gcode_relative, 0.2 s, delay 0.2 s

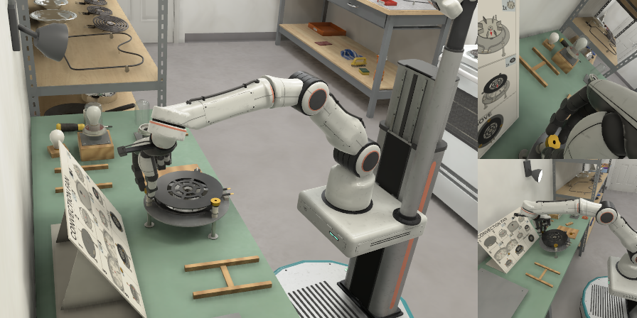R 728 -66 129, -8 -1 -100, -1 -100 1, 17, tips 24 47 177, 35 86 177, 7 85 177, -15 60 80, -31 59 72. Base. Camera 1146 1112 919, -44 -76 -48, -88 47 8

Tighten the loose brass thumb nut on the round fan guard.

G91 G1 X-0.5 Y0.0 Z-0.2 A1.0 B-0.1 C10.7 S31.0
M100 (thumb) -2.4 -6.0 -0.9
M100 (index) -0.1 3.5 0.1
M100 (middle) 1.0 6.8 -0.1
M100 (ring) 0.3 -2.5 6.3
M100 (little) -0.8 -0.6 1.5
